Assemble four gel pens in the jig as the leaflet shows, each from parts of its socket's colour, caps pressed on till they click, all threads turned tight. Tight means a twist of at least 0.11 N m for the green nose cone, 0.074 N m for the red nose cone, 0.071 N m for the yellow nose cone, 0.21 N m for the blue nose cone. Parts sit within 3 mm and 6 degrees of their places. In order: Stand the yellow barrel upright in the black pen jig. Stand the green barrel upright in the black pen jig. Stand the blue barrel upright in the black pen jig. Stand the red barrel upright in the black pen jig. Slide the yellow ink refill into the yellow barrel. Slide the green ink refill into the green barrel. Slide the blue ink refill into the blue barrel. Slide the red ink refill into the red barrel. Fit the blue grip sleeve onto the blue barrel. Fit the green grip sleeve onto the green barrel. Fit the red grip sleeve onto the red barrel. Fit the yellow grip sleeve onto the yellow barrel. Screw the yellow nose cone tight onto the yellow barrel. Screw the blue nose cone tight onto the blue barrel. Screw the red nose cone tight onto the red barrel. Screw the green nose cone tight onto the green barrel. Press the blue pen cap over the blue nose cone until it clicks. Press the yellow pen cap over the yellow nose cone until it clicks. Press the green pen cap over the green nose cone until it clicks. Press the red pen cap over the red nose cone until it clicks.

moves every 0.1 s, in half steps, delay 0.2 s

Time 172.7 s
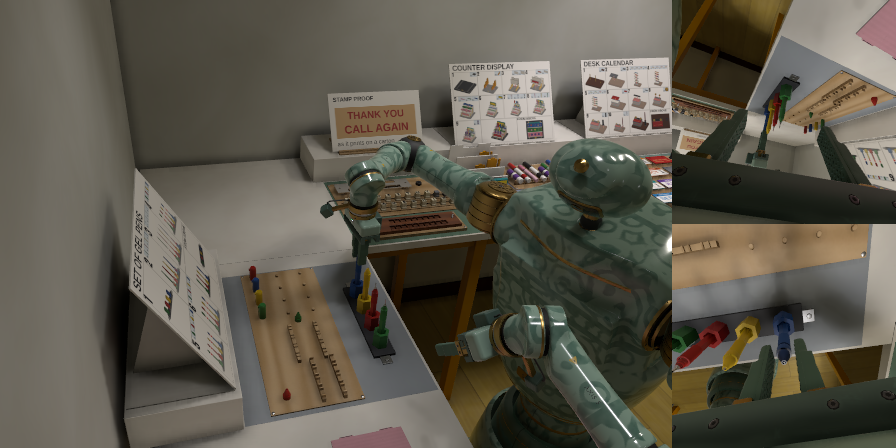C532 R525700526501600501457500590024e559656588 L564680437467570563412500453080e620666346

R500500500498378500500
R500500500498378502500e502506500 Le502500500
R502498500498378502500
R502498500498378500500
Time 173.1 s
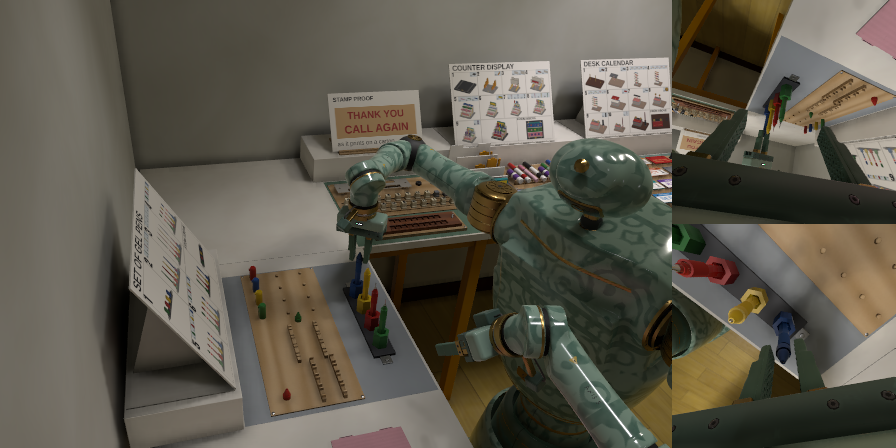C532 R525700526501600501403501523024e559655589 L564680437467570563412500453080e620666346

R502500502500382498500
R500498500500404500500
R500498500500430502485
R502500500500462500500
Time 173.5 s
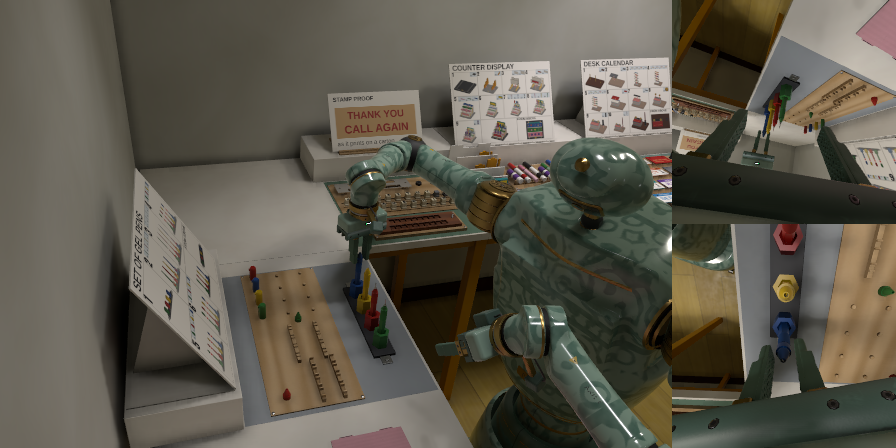C532 R525699526501600500419500442024e559656589 L564680437467570563412500453080e620666346

R502500500500486500500
hold
R500500500500504500500
R500500500500526500493
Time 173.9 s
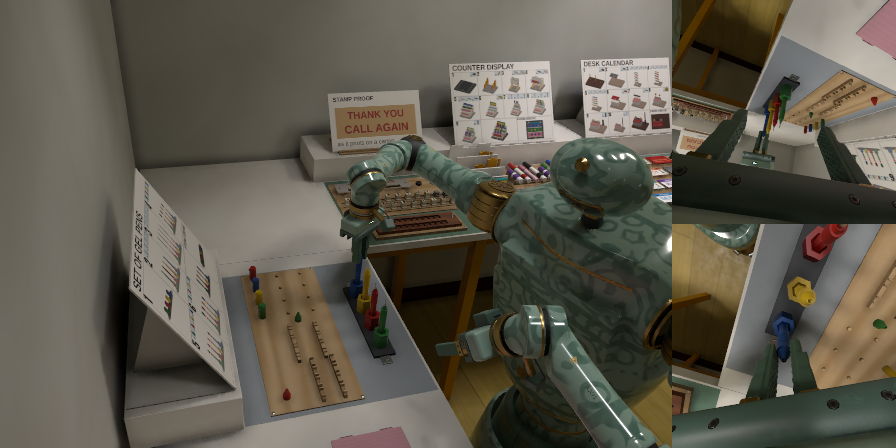C532 R525699526500600500435500424015e560656589 L564680437467570563412500453080e620666346

R500500500500552500500
R502500500500584500500
R502500500500608500500
R502500500500618500500
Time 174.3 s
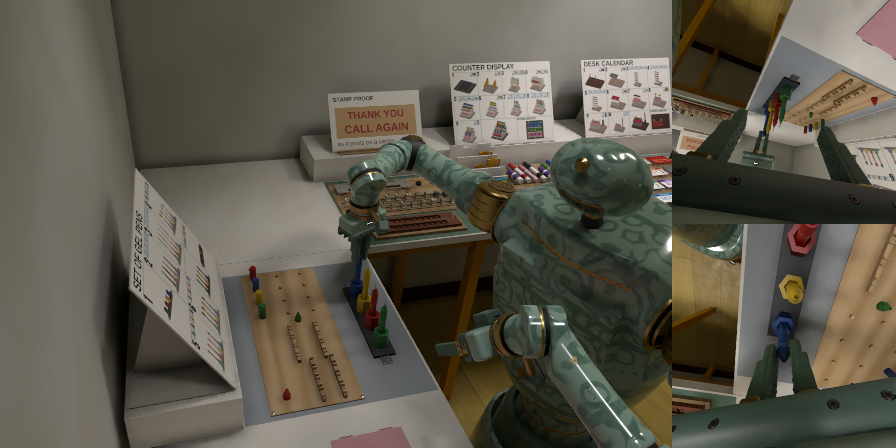C532 R525699526500600500418500443015e559655589 L564680437467570563412500453080e620666346

R500500500500620500500e500508500 Le500500502
R500500500500622500500
R500500500500622500500
R502500500500622500500
